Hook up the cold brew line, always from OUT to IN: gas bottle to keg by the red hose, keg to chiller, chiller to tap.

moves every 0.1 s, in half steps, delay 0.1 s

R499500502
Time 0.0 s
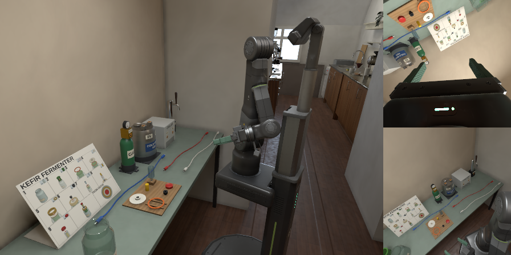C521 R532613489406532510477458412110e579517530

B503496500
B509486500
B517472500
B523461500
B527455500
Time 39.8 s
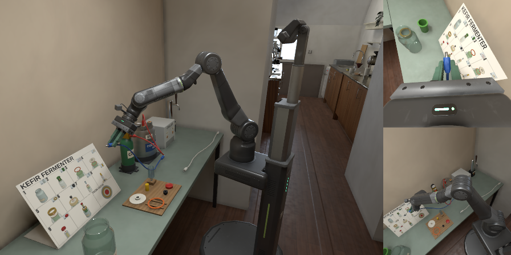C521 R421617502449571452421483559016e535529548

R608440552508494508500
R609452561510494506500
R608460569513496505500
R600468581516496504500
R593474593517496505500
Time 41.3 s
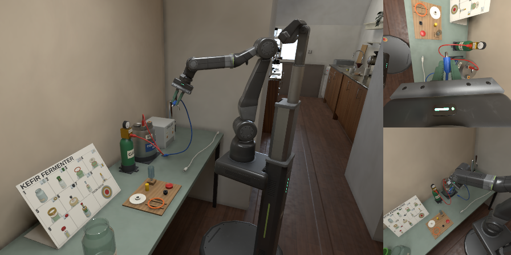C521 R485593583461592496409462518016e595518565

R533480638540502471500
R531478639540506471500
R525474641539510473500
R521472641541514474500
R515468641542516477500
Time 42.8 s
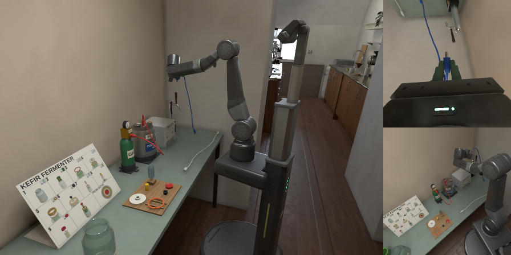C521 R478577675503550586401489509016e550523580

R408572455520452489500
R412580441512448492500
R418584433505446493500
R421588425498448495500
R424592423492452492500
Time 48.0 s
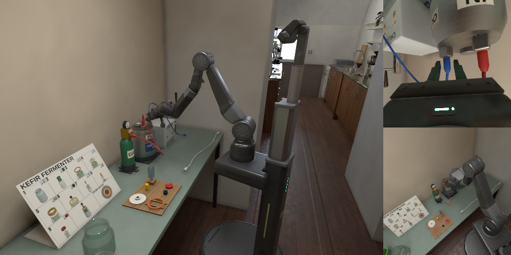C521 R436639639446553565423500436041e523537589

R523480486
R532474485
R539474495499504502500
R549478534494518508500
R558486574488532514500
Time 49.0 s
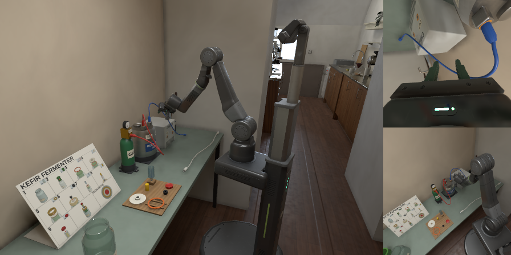C521 R458633661463556574408465481041e534532594

R541510563479554541500
R540512560480556543500
R541512558480556543500
R539512557480554542500
R539514557482554542500
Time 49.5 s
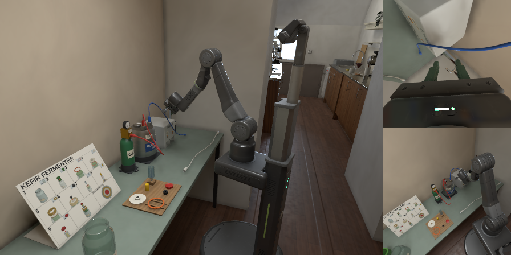C521 R469637678479561576434433535041e532535600

R539516557484556543500
R537520557484556543500
R536522554486556544500
R536524554489556543500
R536524554489556543500
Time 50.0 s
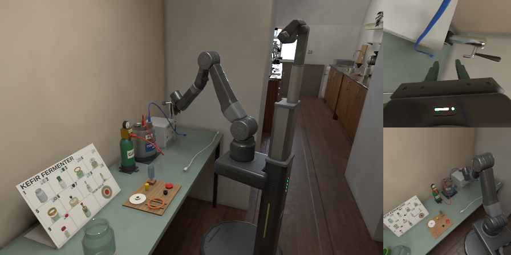C521 R479642694493567574493426566041e530540609

R535528551490556544500
R533530551491556542500
R533532551491556542500
R532534548493558543500
R531538545493558543500
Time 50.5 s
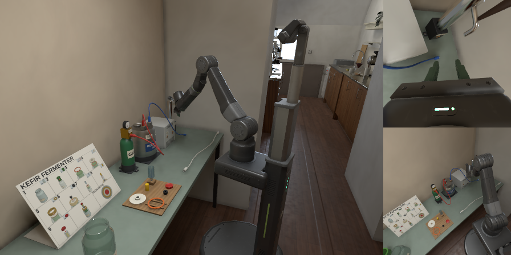C521 R488651709503573569557442559041e528547619

R529542545494558541500
R526546546494558541500
R523554542494558541500
R522562542495558539500
R517574537493558536500
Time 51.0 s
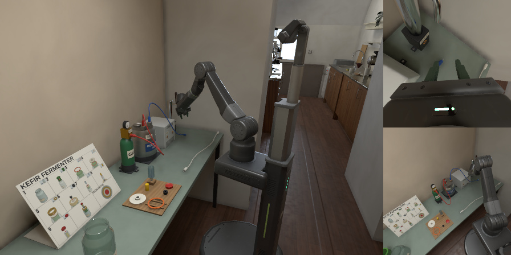C521 R495665722509580560596477517041e525559631

R510584532492554534500
R497588518494540526500
R488584504496524516500
R486568496497512507500
R493548495
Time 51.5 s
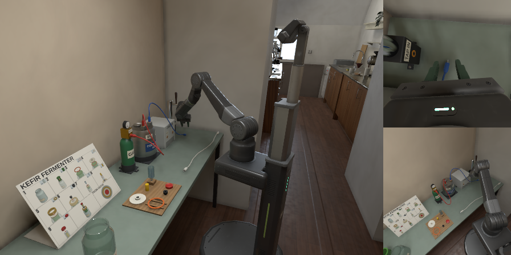C521 R495688728511585551598500480041e520576640

R498524495
hold
hold
R501498498
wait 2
R499498497
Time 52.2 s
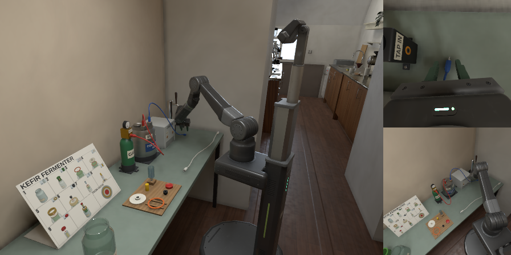C521 R494693727511585551598500479041e519578641

R500498496
hold
hold
hold
R501506498495502502493
R501514498488506504500
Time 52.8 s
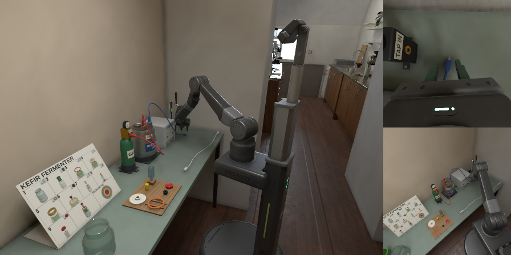C521 R494694727510586549598500479041e519579641

R503518497478508506500
R502518494473510508500
R500516494470512509500
R499518493470510509500
R498522495475508507500
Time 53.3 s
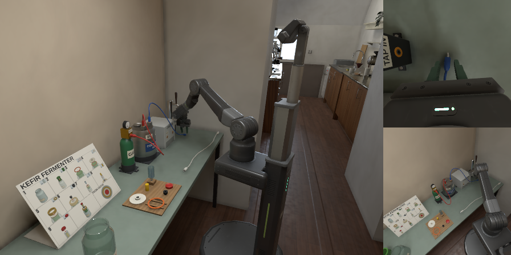C521 R494699727507596526595501470034e520585646

R500524496483506504500
R502518496490504502500
R502512496497502501466
R501504498
hold
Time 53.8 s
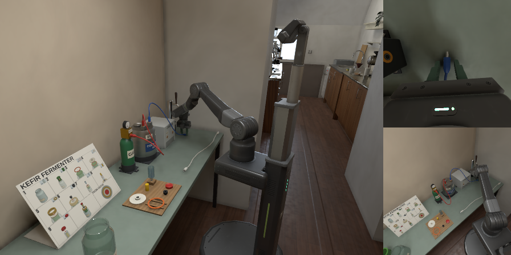C521 R494704726506598518594500467026e520590648

hold
hold
hold
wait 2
R501480498
R502462496502496501500
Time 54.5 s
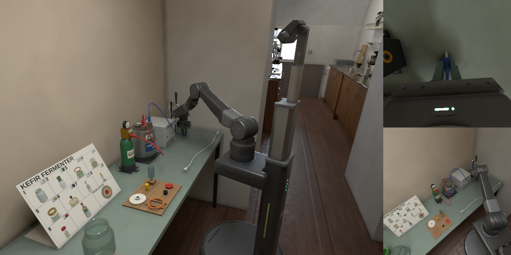C521 R494703726506598518594500467016e520589648

R511448485507486499500
R522446474514472497500
R525450467518458499500
R524460463518448499500
R521470459515444500500
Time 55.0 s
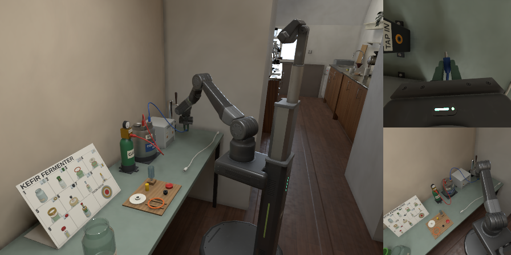C521 R499690720499595531600502497016e525570640

R519478454513442501500
R515484450508442501500
R512488446504442500500
R504492445503442499500
R497496445501444498500
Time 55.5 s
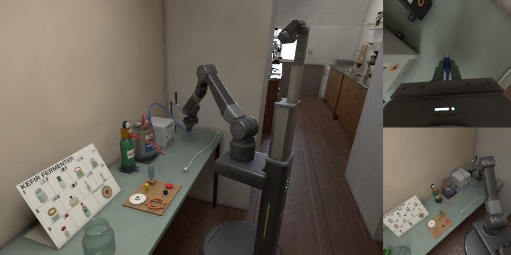C521 R502686706481593532587501550016e531558634

R489498448500444500500
R482500449500446504500
R474500452500448511500
R467498456498450514500
R453494463500454522500
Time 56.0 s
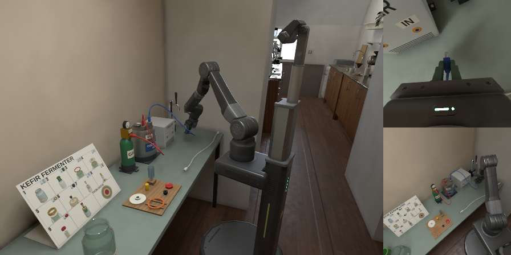C521 R497687693462591519553504585016e534555634

R443494470501460524500
R449496487502474516500
R458496502501488507500
R469498507
R479498504
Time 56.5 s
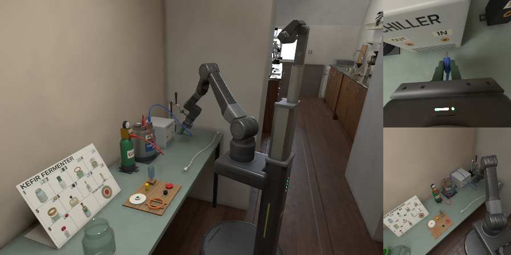C521 R484686691449585511534509594016e533558636

R488498502
hold
hold
hold
R494498500499500497500
R485498505
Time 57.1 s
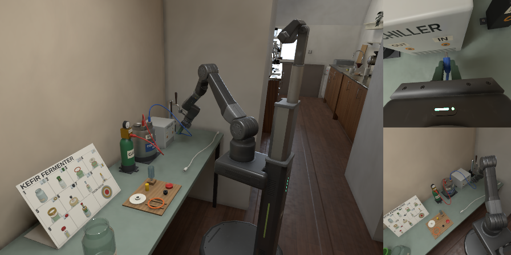C521 R482686692449585510534509594016e532559635

R482498506499500497500
R483498504
R485500505
R486502503
R483500504
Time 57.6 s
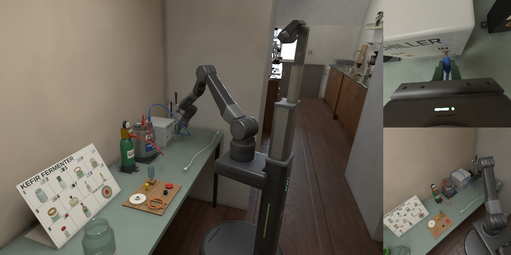C521 R478686693450586510534509594016e529561636

R478498506
R473498508503500503500
R466496509504500506500
R459494511506500507500
R456492512507502509500
